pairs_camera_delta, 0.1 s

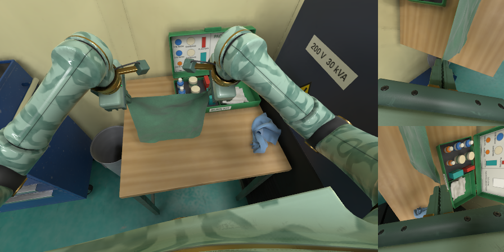R 69 -108 521, -11 12 99, -11 -99 11, 2. L -183 -80 506, 0 16 99, 12 98 -16, 2. Base. Head -11 56. Camera 687, 0 -56 -83

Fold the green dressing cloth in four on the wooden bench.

R: position x=-7 y=-10 z=+16 rotation rx=-1.5 ry=+0.8 rz=+1.3 grip=+2 | L: position x=-7 y=-10 z=+17 rotation rx=-1.1 ry=+0.9 rz=+1.2 grip=+3 | base forward=+0 left=+0 turn_left=+0.0 | head pan=+0.1 tilt=+0.0
